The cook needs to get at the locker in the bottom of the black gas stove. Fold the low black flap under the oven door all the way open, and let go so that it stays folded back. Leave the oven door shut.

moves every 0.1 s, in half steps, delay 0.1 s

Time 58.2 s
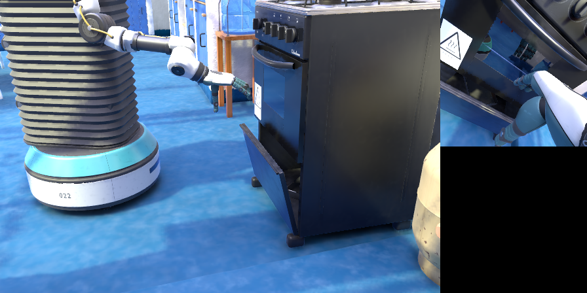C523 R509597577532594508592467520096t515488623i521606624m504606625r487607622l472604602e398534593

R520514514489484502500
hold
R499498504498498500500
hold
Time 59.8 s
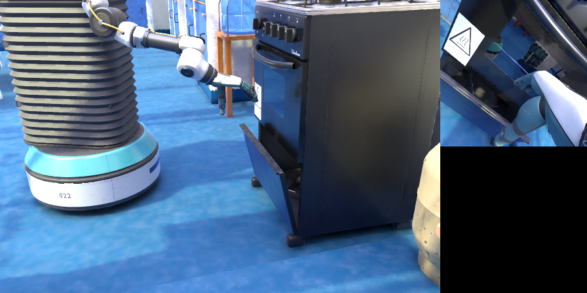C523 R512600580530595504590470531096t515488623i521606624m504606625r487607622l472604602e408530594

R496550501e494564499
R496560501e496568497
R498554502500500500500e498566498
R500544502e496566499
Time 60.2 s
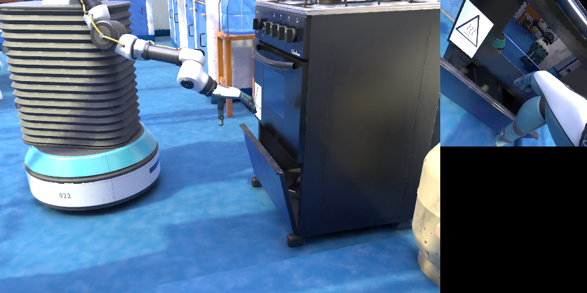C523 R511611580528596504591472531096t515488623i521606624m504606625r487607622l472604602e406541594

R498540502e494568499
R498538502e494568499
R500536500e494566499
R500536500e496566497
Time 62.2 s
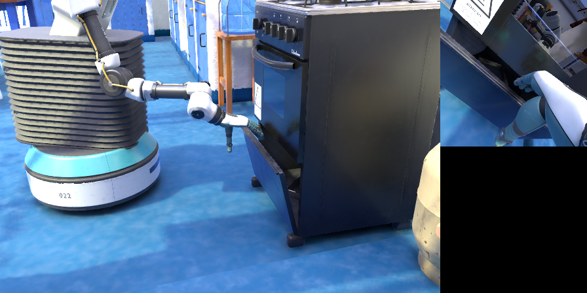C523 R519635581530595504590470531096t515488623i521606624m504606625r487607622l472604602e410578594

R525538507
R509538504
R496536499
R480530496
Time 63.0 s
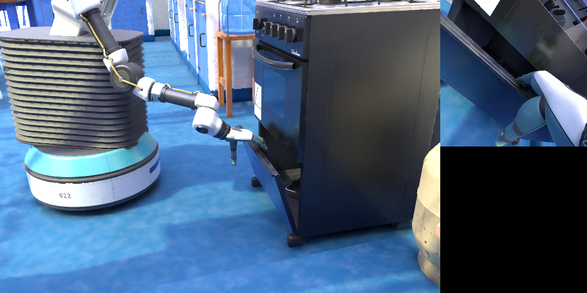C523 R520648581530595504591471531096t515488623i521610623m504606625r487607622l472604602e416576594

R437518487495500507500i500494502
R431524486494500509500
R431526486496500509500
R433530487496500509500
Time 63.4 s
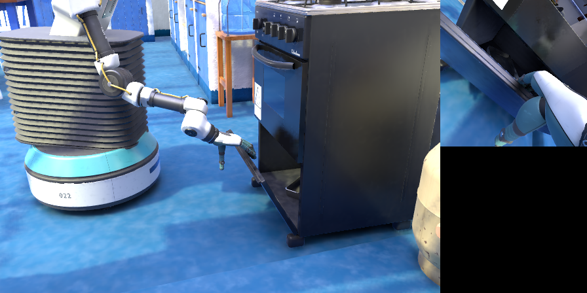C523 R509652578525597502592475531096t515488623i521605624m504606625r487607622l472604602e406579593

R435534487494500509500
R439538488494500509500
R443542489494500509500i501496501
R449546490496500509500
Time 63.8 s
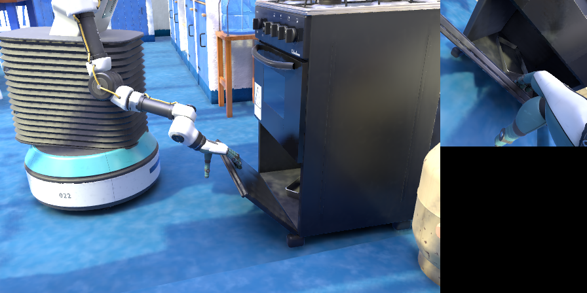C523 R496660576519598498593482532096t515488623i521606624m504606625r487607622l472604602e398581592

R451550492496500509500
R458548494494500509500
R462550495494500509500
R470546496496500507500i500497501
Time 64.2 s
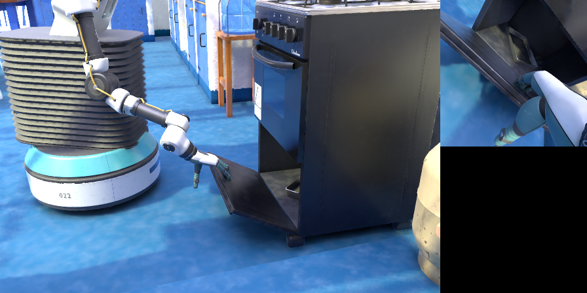C523 R486670573513599495594489532096t515488623i522604624m504606625r487607622l472604602e395582592

R476540495497500505500i500496501
R482534496497500505500i499495501
R484530497497500505500i499495501
R490526500497500504500i499496501
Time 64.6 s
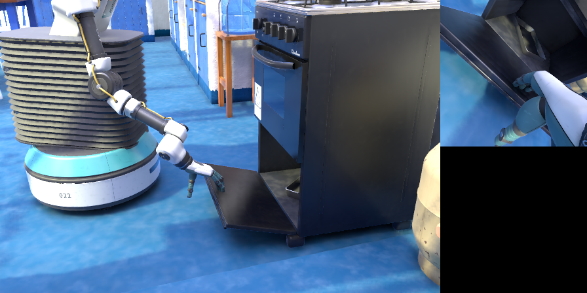C523 R481679572508599493595494532096t515488623i521601625m504606625r487607622l472604602e399581592

R492522500497500504500i500496501
R494516501i500496501
R494512499498500502500i500499501
R490512500i500500501
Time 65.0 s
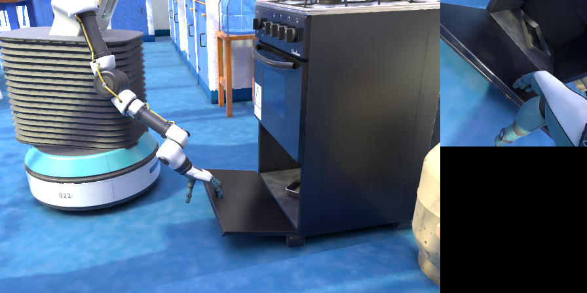C523 R480684572507599492595496532096t515488623i521598626m504606625r487607622l472604602e404580591

Ri500502499
hold
Ri501501499
Ri502503499
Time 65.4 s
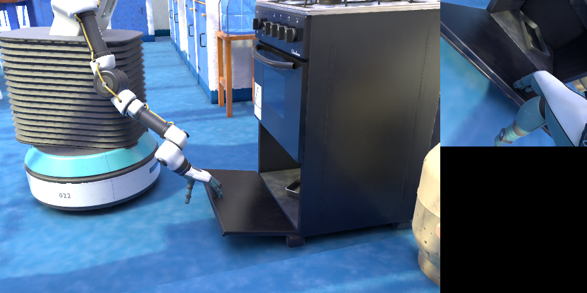C523 R479684572508599492595495532096t515488623i520599626m504606625r487607622l472604602e404580591

R494504501i502504498
R496496501i502505498
R496478501497500504500i502506498
R498454502496498499500i502506498
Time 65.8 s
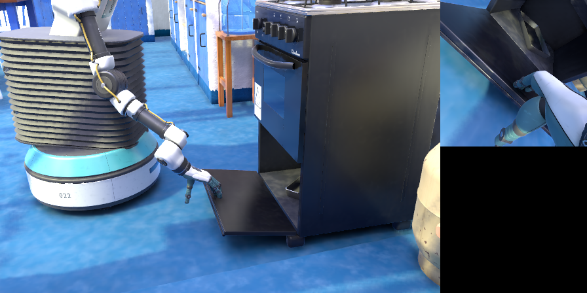C523 R479684572507599492595496532096t515488623i521601626m504606625r487607622l472604602e403580591

R500430500495498495500i501506498
R500412498496498491500i499504499
R498406498496496489500
R498406500496496489500
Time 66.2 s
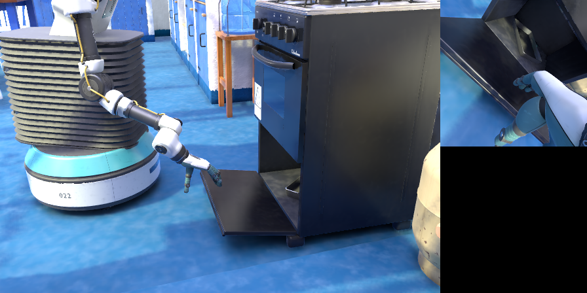C523 R479670572512599489594493534096t515488623i521606624m504606625r487607622l472604602e390583593

R498416500498496491500
R498432500497498493500
R498454500499498496500
hold
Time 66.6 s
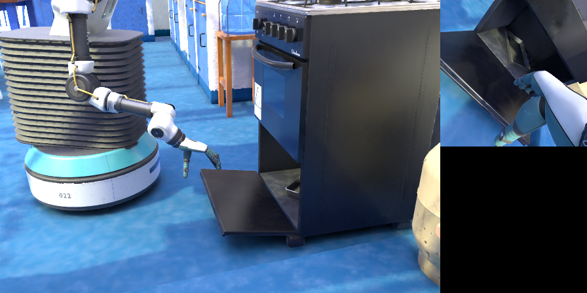C523 R479655571518598487593488536096t515488623i521606624m504606625r487607622l472604602e379583592

R500492500
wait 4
R500496500
R502498500
hold
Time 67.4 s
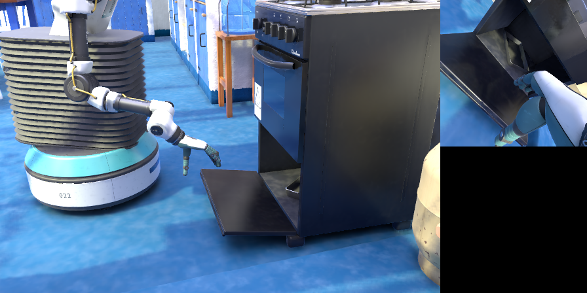C523 R479654571518598488592488536096t515488623i521606624m504606625r487607622l472604602e378582591

R500496500
hold
hold
hold
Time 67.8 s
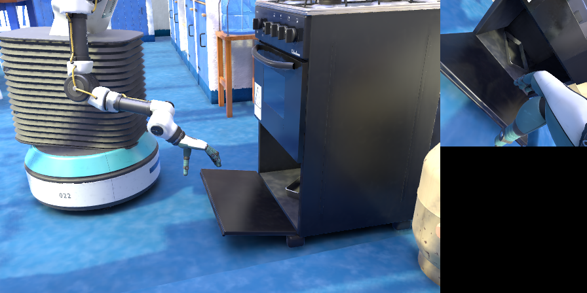C523 R479654571518598488592488536096t515488623i521606624m504606625r487607622l472604602e378582591

hold
hold
hold
hold
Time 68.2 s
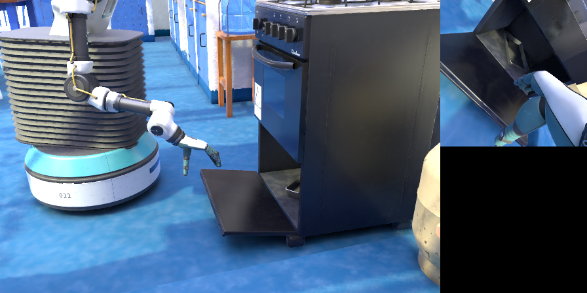C523 R479654571518598488592488536096t515488623i521606624m504606625r487607622l472604602e378582591

hold
hold
hold
hold
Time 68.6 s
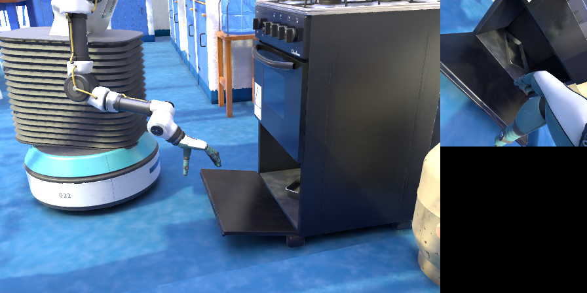C523 R479654571518598488592488536096t515488623i521606624m504606625r487607622l472604602e378582591

done
